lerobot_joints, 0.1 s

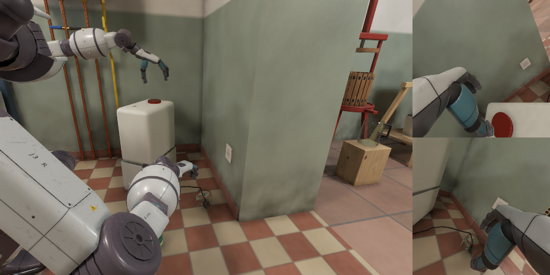R joints 91 23 -89 102 -3 -41 67, 683 211 236, 19 30 -94, 71 61 34, 79, tips 21 8 154, 30 107 155, 6 108 155. L joints 149 116 -90 124 75 -57 8, 577 650 663, 15 18 -97, -99 1 -15, 95, tips 21 0 153, 30 -116 155, 5 -116 154. Torso joints 10. Camera 558 -639 799, 23 90 -36, 97 -24 3
{"right_j1.pos": 91.0, "right_j2.pos": 23.2, "right_j3.pos": -89.1, "right_j4.pos": 101.8, "right_j5.pos": -3.1, "right_j6.pos": -41.2, "right_j7.pos": 66.8, "right_grip.pos": 66, "right_thumb_x.pos": 20.8, "right_thumb_y.pos": 8.4, "right_thumb_z.pos": 153.7, "right_index_x.pos": 29.7, "right_index_y.pos": 107.5, "right_index_z.pos": 154.8, "right_middle_x.pos": 5.7, "right_middle_y.pos": 107.5, "right_middle_z.pos": 154.8, "left_j1.pos": 149.2, "left_j2.pos": 116.4, "left_j3.pos": -90.5, "left_j4.pos": 124.0, "left_j5.pos": 75.3, "left_j6.pos": -56.9, "left_j7.pos": 7.8, "left_grip.pos": 80, "left_thumb_x.pos": 21.3, "left_thumb_y.pos": -0.3, "left_thumb_z.pos": 153.3, "left_index_x.pos": 29.6, "left_index_y.pos": -115.8, "left_index_z.pos": 154.8, "left_middle_x.pos": 5.5, "left_middle_y.pos": -116.2, "left_middle_z.pos": 154.4, "t1.pos": 10.2}

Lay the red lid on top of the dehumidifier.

{"right_j1.pos": 91.0, "right_j2.pos": 23.2, "right_j3.pos": -89.1, "right_j4.pos": 101.6, "right_j5.pos": -3.2, "right_j6.pos": -41.0, "right_j7.pos": 66.8, "right_grip.pos": 67, "right_thumb_x.pos": 20.9, "right_thumb_y.pos": 8.5, "right_thumb_z.pos": 153.6, "right_index_x.pos": 29.6, "right_index_y.pos": 107.6, "right_index_z.pos": 154.7, "right_middle_x.pos": 5.8, "right_middle_y.pos": 107.7, "right_middle_z.pos": 154.9, "left_j1.pos": 150.1, "left_j2.pos": 115.9, "left_j3.pos": -89.4, "left_j4.pos": 127.5, "left_j5.pos": 70.9, "left_j6.pos": -56.7, "left_j7.pos": 12.0, "left_grip.pos": 80, "left_thumb_x.pos": 21.4, "left_thumb_y.pos": 0.0, "left_thumb_z.pos": 153.3, "left_index_x.pos": 29.5, "left_index_y.pos": -115.1, "left_index_z.pos": 154.9, "left_middle_x.pos": 5.6, "left_middle_y.pos": -115.7, "left_middle_z.pos": 154.4, "t1.pos": 12.6}
